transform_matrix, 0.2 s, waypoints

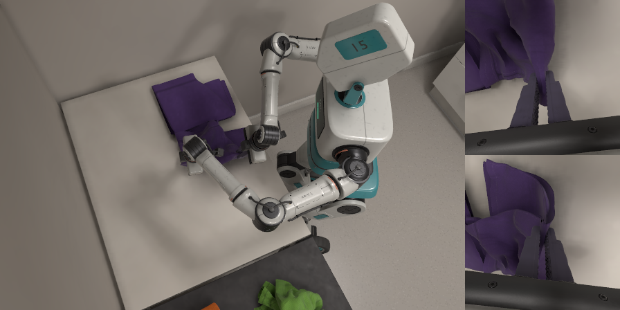R 398 94 886, 29 -20 -94, -27 92 -28, 9. L 580 148 887, 12 -29 -95, -27 91 -31, 11. Base. Camera 451 808 2243, -2 -46 -89, -100 -8 6
right matrix: -0.918 -0.267 0.292 0.398 -0.331 0.922 -0.198 0.094 -0.216 -0.279 -0.936 0.886; gripper: 0.009
left matrix: -0.957 -0.265 0.120 0.580 -0.289 0.914 -0.285 0.148 -0.034 -0.308 -0.951 0.887; gripper: 0.011
base: 0.000 0.000 0.000

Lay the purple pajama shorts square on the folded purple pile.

right matrix: -0.918 -0.267 0.292 0.398 -0.331 0.922 -0.199 0.093 -0.216 -0.280 -0.935 0.889; gripper: 0.007
left matrix: -0.957 -0.264 0.123 0.580 -0.289 0.912 -0.291 0.147 -0.035 -0.313 -0.949 0.889; gripper: 0.009
